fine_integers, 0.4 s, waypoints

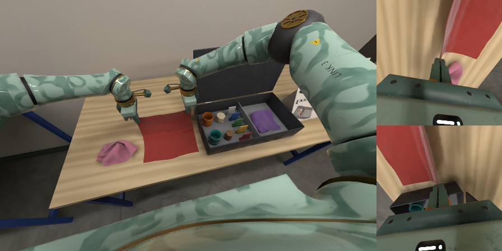R 529 -116 136, 3 0 -100, 100 -2 3, 2. L 533 131 130, 3 0 -100, -100 2 -3, 2. Base. Head -14 55. Camera 122 -17 604, 56 -14 -82, -24 -97 0
52863,-11560,13619,22211,21850,310,179,53337,13088,13007,-21796,22301,-268,179,0,0,0,-2418,9606

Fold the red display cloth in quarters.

49647,-11614,12378,21996,21486,982,71,50209,13026,11956,-21553,22026,-924,0,17,-5,0,-2416,9607
